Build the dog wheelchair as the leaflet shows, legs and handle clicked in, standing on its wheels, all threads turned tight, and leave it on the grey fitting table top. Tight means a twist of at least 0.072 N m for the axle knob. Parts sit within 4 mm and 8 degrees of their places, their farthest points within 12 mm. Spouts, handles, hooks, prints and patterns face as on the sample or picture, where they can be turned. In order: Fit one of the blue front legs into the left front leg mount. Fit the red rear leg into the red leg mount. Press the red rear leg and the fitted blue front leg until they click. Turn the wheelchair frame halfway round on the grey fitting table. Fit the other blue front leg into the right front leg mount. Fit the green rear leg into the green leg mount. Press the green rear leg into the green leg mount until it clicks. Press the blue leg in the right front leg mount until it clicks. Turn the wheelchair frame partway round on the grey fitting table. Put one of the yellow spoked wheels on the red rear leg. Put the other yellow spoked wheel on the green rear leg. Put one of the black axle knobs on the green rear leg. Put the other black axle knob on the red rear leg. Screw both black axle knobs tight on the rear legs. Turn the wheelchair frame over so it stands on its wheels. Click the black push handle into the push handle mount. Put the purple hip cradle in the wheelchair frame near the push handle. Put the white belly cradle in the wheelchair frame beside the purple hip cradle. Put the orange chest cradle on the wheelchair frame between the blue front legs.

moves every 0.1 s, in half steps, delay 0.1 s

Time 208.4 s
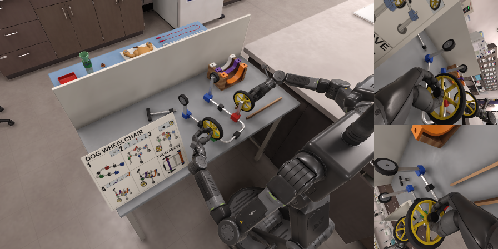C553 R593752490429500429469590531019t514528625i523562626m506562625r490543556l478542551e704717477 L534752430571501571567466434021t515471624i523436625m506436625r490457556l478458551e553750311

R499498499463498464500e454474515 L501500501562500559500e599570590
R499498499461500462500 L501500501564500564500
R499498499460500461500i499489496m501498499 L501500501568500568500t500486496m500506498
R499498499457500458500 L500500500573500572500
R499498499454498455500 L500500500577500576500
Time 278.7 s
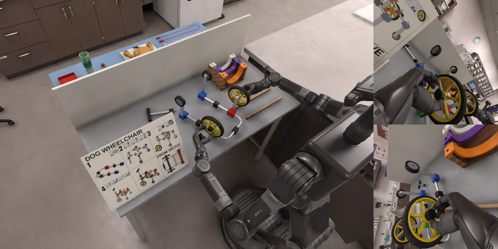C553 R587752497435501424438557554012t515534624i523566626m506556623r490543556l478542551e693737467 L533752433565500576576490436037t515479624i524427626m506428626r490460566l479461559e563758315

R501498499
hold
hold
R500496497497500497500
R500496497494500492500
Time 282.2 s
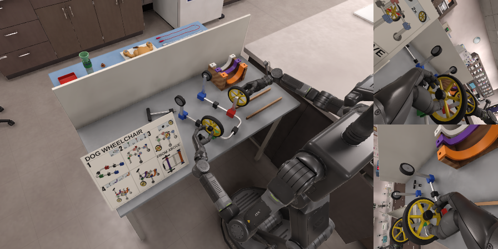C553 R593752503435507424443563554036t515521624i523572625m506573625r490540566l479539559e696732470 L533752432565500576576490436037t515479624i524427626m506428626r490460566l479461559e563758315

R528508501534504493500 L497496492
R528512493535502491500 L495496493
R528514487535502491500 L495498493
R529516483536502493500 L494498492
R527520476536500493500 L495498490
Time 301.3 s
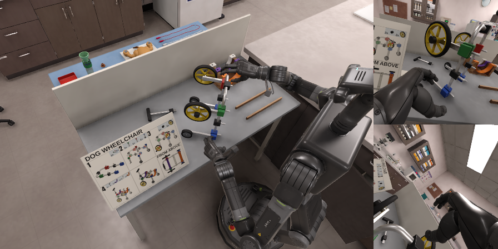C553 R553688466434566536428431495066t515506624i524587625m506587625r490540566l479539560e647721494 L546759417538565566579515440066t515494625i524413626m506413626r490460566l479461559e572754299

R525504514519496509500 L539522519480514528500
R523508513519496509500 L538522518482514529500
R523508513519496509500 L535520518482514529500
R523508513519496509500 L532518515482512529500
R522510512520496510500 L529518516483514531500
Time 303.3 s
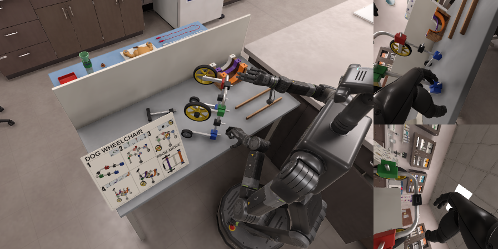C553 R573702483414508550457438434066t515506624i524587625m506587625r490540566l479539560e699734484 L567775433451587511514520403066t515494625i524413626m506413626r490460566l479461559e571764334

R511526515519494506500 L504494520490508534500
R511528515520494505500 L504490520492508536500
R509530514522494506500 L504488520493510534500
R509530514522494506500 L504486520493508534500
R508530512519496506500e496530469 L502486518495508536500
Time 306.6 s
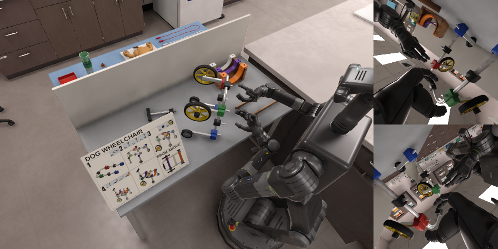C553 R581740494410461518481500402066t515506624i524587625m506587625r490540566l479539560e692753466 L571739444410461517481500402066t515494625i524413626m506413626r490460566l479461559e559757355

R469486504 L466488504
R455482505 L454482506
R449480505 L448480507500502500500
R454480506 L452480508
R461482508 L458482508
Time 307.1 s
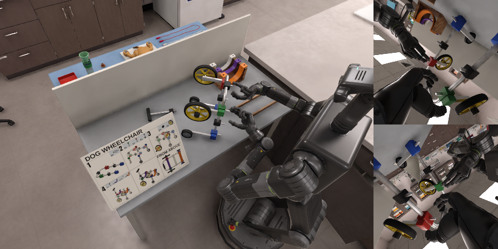C553 R571736495410461517481500402066t515506624i524587625m506587625r490540566l479539560e685753469 L561736445410461518481500402066t515494625i524413626m506413626r490460566l479461559e554754353

R465484506 L463484505e476482500
R466484504 L466482504e474482498
R469484504 L469484504e480484498
R473486503 L472488501
R484490499 L484492499
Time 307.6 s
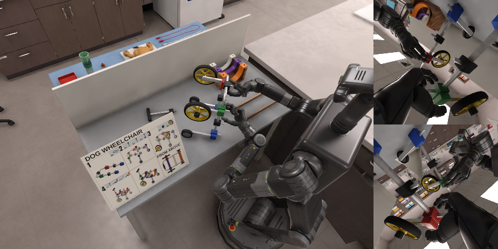C553 R561732497410461518481500402066t515506624i524587625m506587625r490540566l479539560e675752472 L551732447410461518481500402066t515494625i524413626m506413626r490460566l479461559e547749352

R494496497
hold
L500498497
hold
hold
L500498497
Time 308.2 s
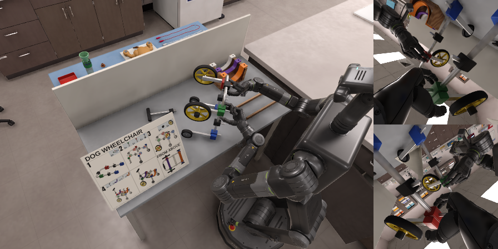C553 R561732497410461518481500402066t515506624i524587625m506587625r490540566l479539560e674752473 L551731448410461518480500402066t515494625i524413626m506413626r490460566l479461559e546749351

R503496497
L501498496
hold
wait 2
R494496497t500506500i500494500m500495500 L496496499t500495500i500503500m500505500
R491496498 L493496499503500500500
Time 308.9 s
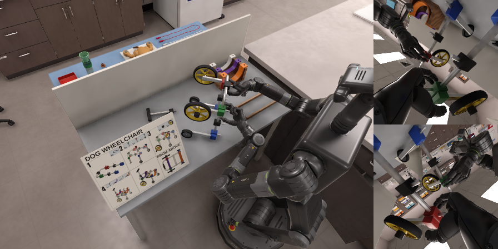C553 R561731497410461518481500402066t515506624i524587625m506587625r490540566l479539560e675752473 L551731447410461518480500402066t515494625i524413626m506413626r490460566l479461559e546749351

R491496498t500506500i500494500m500495500 L493496499t500495500m500505500
Rt500505500i500495500m500495500 Lt500496500i500503500m500506500
R499496499t500504500i500495500m500495500 Lt500496500i500504500m500506500
Rt500504500i500495500m500495500 L500496497t500496500m500506500
R500498497t500504500i500495500m500496500 Lt500496500i500504500m500506500
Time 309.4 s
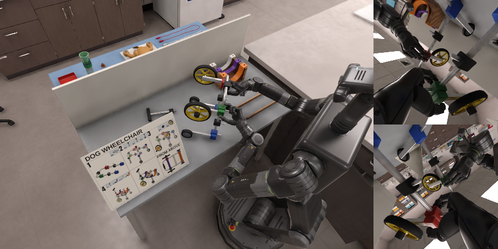C553 R559731497410461517481500402050t515514624i524579625m506580625r490540566l479539560e673752473 L550731448410461518480501402053t515487625i524417626m506421626r490460566l479461559e546748351

Rt500504500i500496500m500496500 Lt500496500i500505500m500506500
Rt500504500i500499500m500496500 Lt500496500i500505500m500501499
Rt500499500i500501500m500496500 L500498497500498500500t500496500i500506500
Rt501509499i499495499m500496499r500500499l500500499 Lt500501500i500507500
Rt502524495i499488498m499490497r500500497l500500497 Li500503500
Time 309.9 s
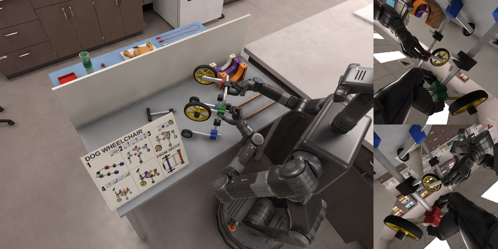C553 R559731497410461517481500402043t515517624i524576625m506575625r490540566l479539560e673752473 L550731448410461517481501402044t516483625i524424626m506424626r490460566l479461559e546748351

Rt504539488i498481496m499483494 Lt500490498i499506498m500506498r500500499
Rt504541485i498479495m499480493r500500497l501500497 Lt501474494i498513497m500513497r500500497l500499498
Rt504541484i498476494m499478492r500500497l501501497 Lt503460486i498520494m499519493l501500497
Rt504541484m499477492r500500497 Lt504457484i498522494m499520493r500500497l501499497
Rr500500497l500500498 Li498523493m499521492r500500497l501499498
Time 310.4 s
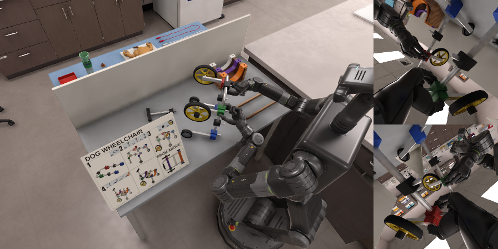C553 R559731497410461518481500402039t515521624i524574625m506575625r490540562l479539556e673752473 L549731448410461517481501402040t515481624i524427625m506427625r490460564l478461557e546748351

Rt505542483m500478492r500500497l500500498 Lr500500497l501499498
Rl500500498 L503498497r500500497l500500498
Rr500501497l500501498 Lr500500497l500500498
Rt504542483l500501498 Ll500500498
Lr500499498l500499498
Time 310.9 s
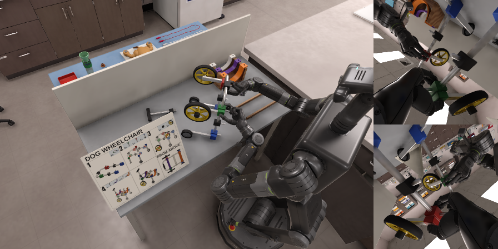C553 R559731497410461518481500402039t515520624i524574625m506574625r490540558l479540553e673752473 L550731448410461517481501402039t515480624i524427625m506427625r490460560l479460554e546748352

Rr499501499l500501499 Lt505458483r500499498l500499498
hold
R499494499500500497500r499502499 L501496499r499499499l500499499
R496486499500500492500 L494488500498502493500
R489476501498502485500 L487476502498502485500r499499499
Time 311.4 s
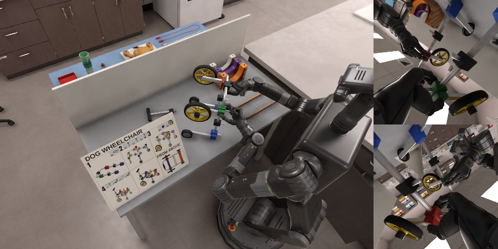C553 R559731498409463518481500402039t515520624i524574625m507574625r490542556l478542551e674751474 L550731448409462517481500402039t515480624i524427625m506427625r490459557l478458551e546748352

R482462502496502478500 L478462504495502476500r500498499
R479452505494504471500 L472454507493506469500
R479450505493506466500 L468450509493508466500
R480454507491508465500 L465454512493510466500e468466514
R482458508491510465500 L465458514491512465500
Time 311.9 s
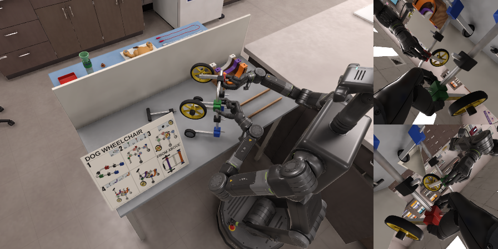C553 R554723500404484522478500402039t516520625i524574625m507574625r490543556l478542551e676741484 L543723450404484521478500402039t516480624i525427625m506427625r490457556l478458551e543745353

R482460508491512465500 L463460517490512467500
R483460509490514467500m499479492 L461460519490514467500
R483462509487514467500 L461460519490516467500
R485464511487516467500 L461464522489516468500
R485470511487516469500 L461472522489516468500
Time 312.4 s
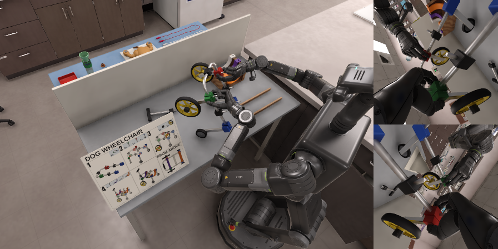C553 R549715504407517532467500406039t516520625i525573625m507573625r490543556l478542551e676718499 L533714456407517532468499405039t516480624i525427625m506427625r490457556l478458551e534734356

R485482511486516471500 L460484523489518468500t503458483
R485494511484516470500 L460494523487518469500
R483502509484516470500 L460504523484516470500
R483510509484516470500 L462512524484516470500
R482518511483518471500t502543482 L460520526484516470500
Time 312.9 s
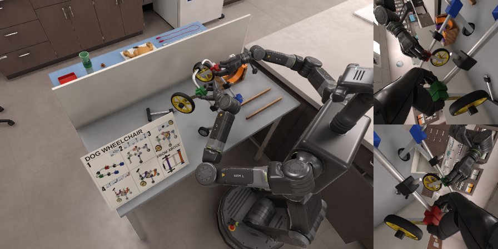C553 R545713508422547541454500411039t516520625i525573625m507573625r490543556l478542551e668703503 L522713463421546540454499411039t516480624i525427625m506427625r490457556l478458551e527723357

R482524511482516473500 L462526524483516471500
R483532509483514474500 L464532522485514472500
R485536508485512475500 L468534520485512475500
R483538506483512477500 L470538518483512477500
R483540506483510477500 L471538517483510477500
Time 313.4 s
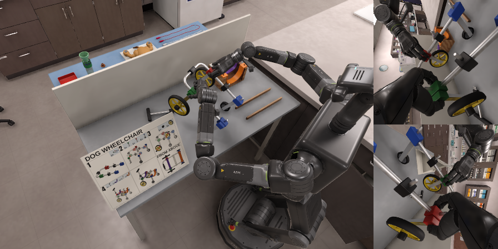C553 R541723512442571541442500419039t515520624i524573625m507573625r490543556l478542551e657698503 L512723470442571540443499418039t516480624i525427625m506427625r490457556l478458551e526716361

R483542506485508478500 L472540515483508477500
R480544507485506478500t504543483 L472538515483508480500
R482542505485506481500 L475536513485506481500
R483536504486504482500 L479532511488504484500
R487528502489504485500 L483526506488504486500
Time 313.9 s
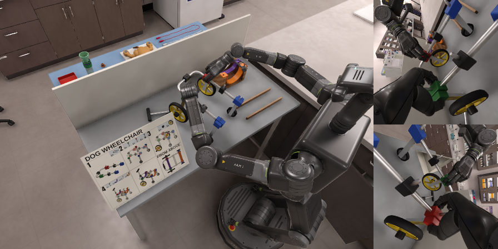C553 R536735514461586532436500423039t515520624i524573625m507573625r490543556l478542551e643699499 L504735475460586532436499423039t516480624i525427625m506427625r490457556l478458551e528712372

R489522501491502489500 L487518505491502489500
R490518499492502490500 L489514503492500490500
R492516500494500492500 L492514500493502493500
R492514500494500492500 L492510500493502493500
R493512499495500493500 L494508500495500493500t502458483
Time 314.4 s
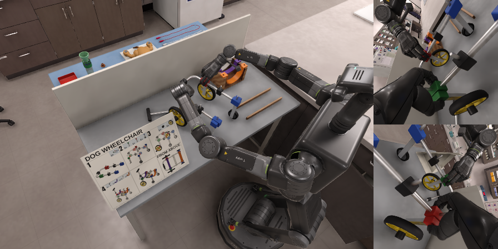C553 R533742515471593525435500424039t515520624i524573625m507573625r490543556l478542551e632699494 L500743477470592524435499424039t516480624i525427625m506427625r490457556l478458551e532708381

L499500499498500496500
R501498496 L503496497
hold
R504498496500500500500m499480493
L503494497500500500500
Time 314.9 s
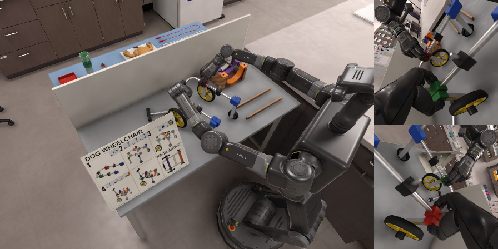C553 R532744515474594522435500424039t515520624i524573625m507573625r490543556l478542551e628698491 L499744477474594522435499424039t516481624i525427625m506427625r490457556l478458551e533705385

R501498496
hold
hold
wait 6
L503498497
Lm500521492
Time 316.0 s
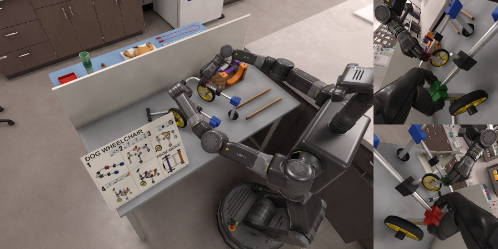C553 R532744515474594522434500424039t515520624i524573625m507573625r490543556l478542551e628698491 L499745477474594522435499424039t516481624i525427625m506427625r490457556l478458551e533705385

L504496496
hold
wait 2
Rt502525493i498487497m499488496 Lt501475493i498513497m499512496
Rt500502500i500499500m500499500 Lt500498500i500501500m500501500
Rt500499500i500501500m500501500 Lt500501500i500499500m500499500
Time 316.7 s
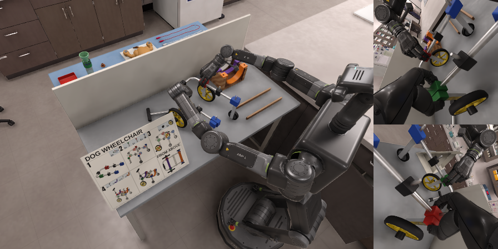C553 R532744515474594522435500424039t515519624i524573625m507574625r490543556l478542551e628698491 L499745477474594522435500424039t516481624i525427625m507427625r490457556l478458551e533705385

Rt500499500i500502500m500502500 Lt500501500i500498500m500498500
Rt500499500i500502500m500502500 Lt500501500i500498500m500498500
Rt500499500i500502500m500502500 Lt500501500i500497500m500497500
Rt500492499i500507500m500507500r500498502l500499501 Lt500507499i500493500m500493500r500501502l500501501
Rt500490499i500510500m500510500r500498506l500499503 Lt499509500i499490500m500490500r500502506l501502505
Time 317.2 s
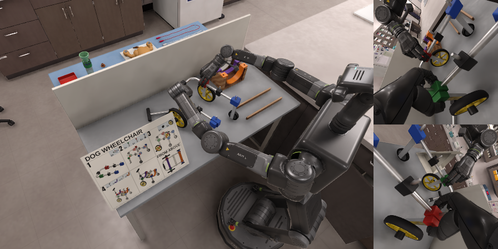C553 R532744515474594522435500424048t515515625i524577626m507578625r490542556l478541551e627698491 L499744477474594522435500424048t516485624i525422625m507422625r490457556l478458551e533705385

Rt500493500i499507500m500507500r500500505l500499503 Lt499506500i499493500m500493500r500501505l500501504
Rt500498500r500499503l501498506 Li499497500r500501503l501502504
Rr500500502 Lm499500500r500500502l501502503
Rr500500502l500500503 Lt500499500r500500502
R504492496r500500502l500500502 L504490496r500500502l500500502
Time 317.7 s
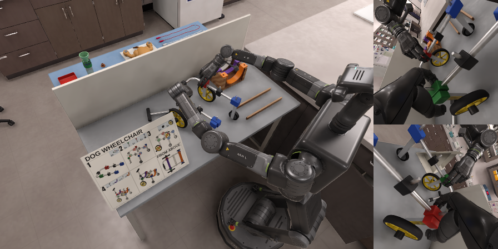C553 R532744515474594522435500424061t515508624i523585626m507585625r490541562l479539558e627698491 L499744477474594522435499424061t515492624i524416625m506415625r490459562l479461557e533705385

R507482493r500500502 L508474491r500500502
R510470492r500500502 L512458487r500500502l500500501
R512462490r500500502l501500501 L515452484r500500502l500500501
R512458487 L516448485
R512456487 L516444485r500501501
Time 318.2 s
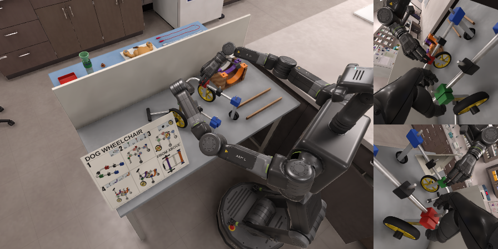C553 R534738514474594522435500424061t515509624i523585626m507585625r490541565l479539559e630696493 L502736475474594522435499424061t515491624i524416625m506416625r490459565l479461559e531705382

R511456488 L514438488506502503500
R511452488 L511426488517504505500
R509448490 L508420488526504507500
R508440491 L504420490529506510500
R504444493 L501432493526506510500
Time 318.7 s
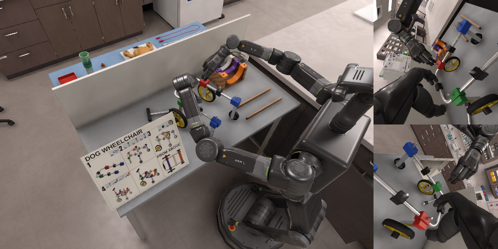C553 R536726511474594522435500424061t515509624i523585626m507585625r490541565l479539560e634691496 L504718473470589535433506426061t515491624i524416625m506416625r490460566l478461559e527704375

R503456497 L501450496520504508500
R501474499 L500470497513502504500
R501488499 L501486499
hold
R501496499
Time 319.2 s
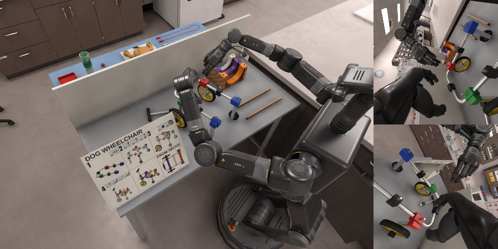C553 R537718511474594522435500424061t515509624i523585626m507585625r490541565l479539560e634687496 L504708473467582547430513429061t515491624i524416625m506416625r490460566l478461559e525705371

hold
hold
hold
hold
B502504502
B507512506
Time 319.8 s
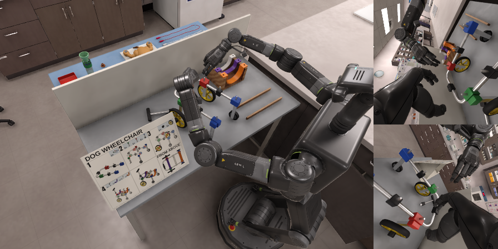C553 R536718511474594522435500424061t515509624i523585626m507585625r490541565l479539560e633686496 L504708473467582547430512429061t515491624i524416625m506416625r490460566l478461559e525705371

B512522511
B517532515
B522540519
B526547522
B528552524
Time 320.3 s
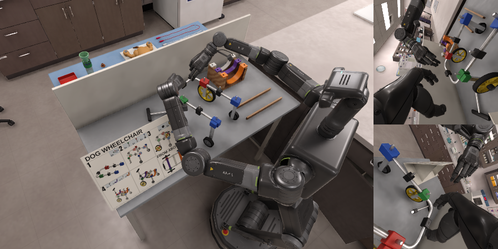C553 R509718497473594520440500420061t515509624i523585626m507585625r490541565l479539560e606686487 L479708457464582545435513425061t515491624i524416625m506416625r490460566l478461559e507705357

B530556526
B531558528
B531560529
B530559528
B530557527
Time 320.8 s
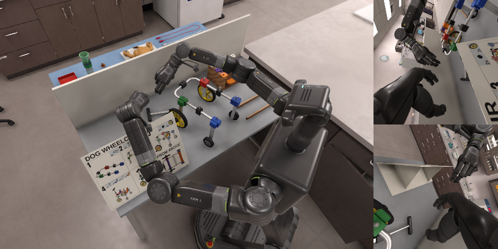C553 R469718473471594518447500415061t515509624i523585626m507585625r490541565l479539560e572686474 L443708430460582541442512420061t515491624i524416625m506416625r490460566l478461559e483705336

B528552524
B525546522
B521540519
B517531515
B512522510
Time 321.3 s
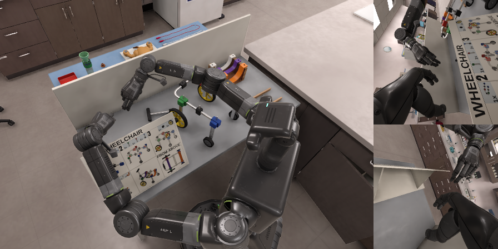C553 R435718447470594516454500411061t515509624i523585626m507585625r490541565l479539560e536686456 L412708402457582538449513415061t515491624i524416625m506416625r490460566l478461559e459705310

B507512506
hold
hold
hold
hold
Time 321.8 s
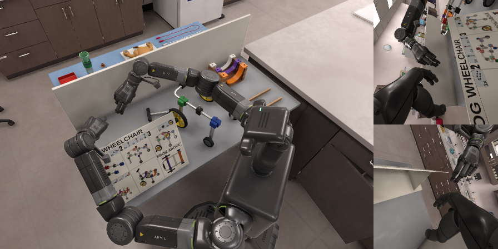C553 R430718443469594515456500410061t515509624i523585626m507585625r490541565l479539560e528687452 L408708398456582537450512414061t515491624i524416625m506416625r490460566l478461559e454705304

hold
hold
hold
hold
hold
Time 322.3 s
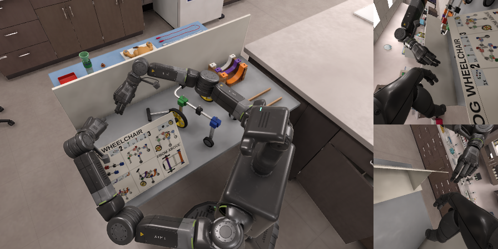C553 R429718442470594515456500410061t515509624i523585626m507585625r490541565l479539560e527686452 L407708397456582537450513414061t515491624i524416625m506416625r490460566l478461559e454705304

hold
R496498496496500504500t500503500i500499500m500498500
R487498491492502512500t500508500i500493500m500493500
R478498485487504520500t500513500i500489500m500488500
R472496486481504526500t500512500i500488500m500488500
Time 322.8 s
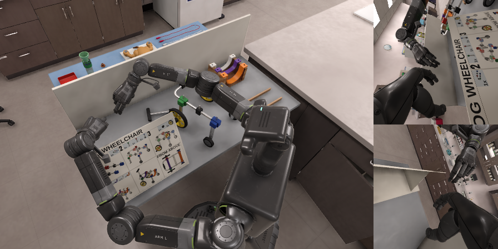C553 R427718441464593512455494411053t515513624i523581626m507581625r490541565l479539560e527688452 L408708397456582537450512414061t515491624i524416625m506416625r490460566l478461559e454705304

R467492489479506529500t500510500i500489500m500489500
R464488492479508529500t500502500i500494500m500495500
R464486495479510529500t500502500i500496500m500496500
R464482497479512529500t500502500
R468478503477516528500t500503500
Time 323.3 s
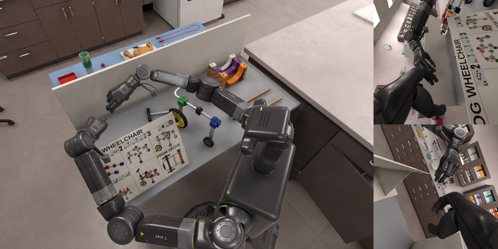C553 R417715439442581498454465418030t515523624i523568626m507568625r490541565l479539560e529696452 L408708397456582537450512414061t515491624i524416625m506416625r490460566l478461559e454705304

R469476507479516527500t500505499i500496499m499497499l500500499
R471478514479518527500t500501500i500499500m499500500l501500500
R473478521478520524500l501500500
R479478529478524524500i500502500m500501500l500500501
R485480532478524521500
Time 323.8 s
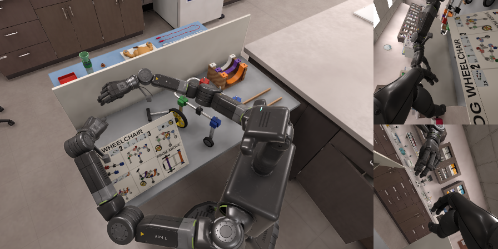C553 R407709443424565494453439436026t515526624i523566626m506567625r490541565l479539559e529705450 L408708397456582537450512414061t515491624i524416625m506416625r490460566l478461559e454705304

R488486537480526517500
R491488543480528517500
R496492545481530515500
R502498548479530511500
R507504552479532508500
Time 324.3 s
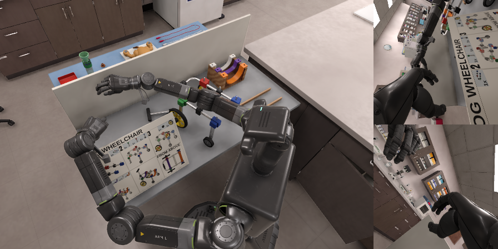C553 R404706455415552503450422463026t515526624i523567625m506567625r490541566l479539560e531712449 L408708397456582537450512414061t515491624i524416625m506416625r490460566l478461559e454705304

R511508553480532507500
R515514552483532504500
R518518552483532501500
R521522551483532501500
R525528553482534499500e518454527
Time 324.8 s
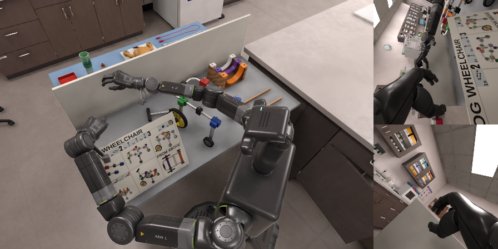C553 R407710470416551519447416492026t515526624i523567625m506567625r490541566l479539560e537711454 L408708397456582537450512414061t515491624i524416625m506416625r490460566l478461559e454705304

R529534548483534495500e514460521
R532540545483534492500
R533542544483534490500
R534546539484532488500
R537548534484532488500
